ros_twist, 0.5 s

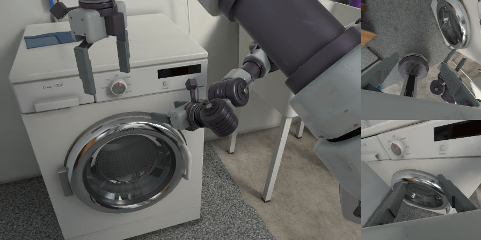R 576 -212 737, 87 -37 -34, -38 -92 3, 80. L 577 15 943, 0 0 -100, 0 -100 0, 104. Camera 188 455 1205, 38 -75 -55, -89 -45 -1

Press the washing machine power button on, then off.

right_twist: {linear: {x: -0.003, y: 0.008, z: -0.001}, angular: {x: 0.00, y: 0.00, z: 0.01}}
right_gripper: {position: 0.104}
left_twist: {linear: {x: 0.000, y: 0.000, z: 0.000}, angular: {x: 0.00, y: 0.00, z: 0.00}}
left_gripper: {position: 0.104}
